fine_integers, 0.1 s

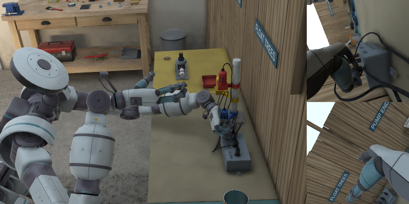R 666 -255 582, 70 72 3, 72 -69 -6, 119, tips 21 -14 152, 30 130 154, 6 130 155. L 1007 32 95, 80 -49 -35, 49 87 -7, 2, tips 22 -42 132, 27 -74 135, 8 -56 79. Base. Camera 598 -1403 1211, 1 85 -53, 100 -6 -7
66582,-25501,58240,-17217,-6699,-17360,11900,2126,-1355,15192,2996,12956,15362,573,13024,15452,100743,3161,9469,4509,19033,-4154,243,2213,-4203,13191,2667,-7365,13543,846,-5609,7863,0,0,0

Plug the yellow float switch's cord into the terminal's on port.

66749,-25466,58167,-17228,-6697,-17348,11900,2124,-1353,15192,2996,12954,15362,572,13023,15453,101072,3434,8466,4504,19054,-4125,0,2864,-6962,11653,3368,-4528,11653,847,-5607,7874,9,-4,-1
